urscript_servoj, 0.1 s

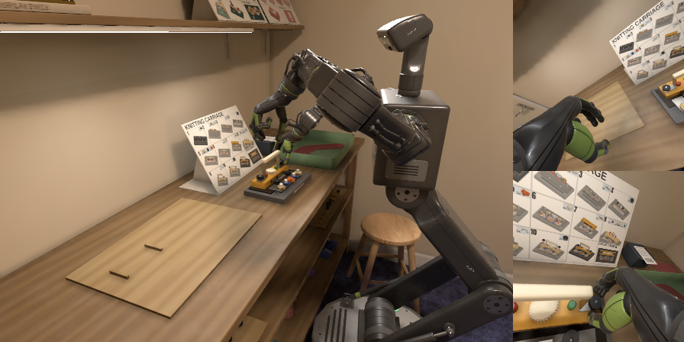R joints 90 57 -102 128 44 -86 121, 456 -228 81, 14 17 -98, 77 -64 0, 32, tips 14 23 124, 24 70 125, 6 70 125, -10 41 63, -22 40 56. L joints 138 57 -105 128 92 -82 70, 394 191 304, -1 0 -100, -100 1 1, 31, tips 15 -23 124, 24 -69 125, 6 -70 125, -10 -40 66, -21 -39 60. Torso joints 367. Base. Camera 149 1107 574, 28 -89 -37, -96 -29 -1
servoj([1.5698, 0.9891, -1.7873, 2.2370, 0.7601, -1.5013, 2.1119]) # right
rq_move(171) # right
set_thumb([0.014, 0.023, 0.124]) # right
set_index([0.024, 0.070, 0.125]) # right
set_middle([0.006, 0.070, 0.125]) # right
set_ring([-0.010, 0.041, 0.063]) # right
set_little([-0.022, 0.040, 0.056]) # right
servoj([2.4023, 0.9876, -1.8239, 2.2296, 1.6025, -1.4289, 1.2198]) # left
rq_move(172) # left
set_thumb([0.015, -0.023, 0.124]) # left
set_index([0.024, -0.069, 0.125]) # left
set_middle([0.006, -0.070, 0.125]) # left
set_ring([-0.010, -0.040, 0.066]) # left
set_little([-0.021, -0.039, 0.060]) # left
set_torso([0.367])
set_base([0.000, 0.000, 0.0000])

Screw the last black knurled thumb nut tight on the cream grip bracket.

servoj([1.6077, 0.9962, -1.7515, 2.2486, 0.8181, -1.5303, 2.0829]) # right
rq_move(172) # right
set_thumb([0.015, 0.023, 0.124]) # right
set_ring([-0.010, 0.041, 0.065]) # right
set_little([-0.022, 0.040, 0.058]) # right
rq_move(171) # left
set_middle([0.006, -0.070, 0.124]) # left
set_base([0.000, 0.000, -0.0004])
